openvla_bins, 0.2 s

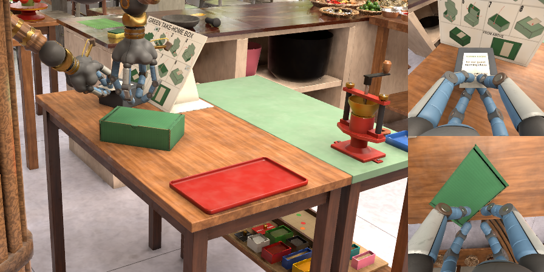R -207 -120 1824, -3 93 37, -27 35 -90, 39, tips 0 -29 179, 29 0 178, 0 29 179, -30 0 179. L -347 -171 2135, 45 31 84, 83 -48 -28, 9, tips 0 15 179, 19 0 179, 0 -13 180, -13 0 180. Base. Camera 724, 4 -93 -37

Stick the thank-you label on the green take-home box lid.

128 128 128 128 128 128 52 128 128 128 128 128 128 128 128 128 128 128 128 128 128 128 128 128 128 0 128 123 127 122 128 126 128 131 125 134 128 125 128 128 128
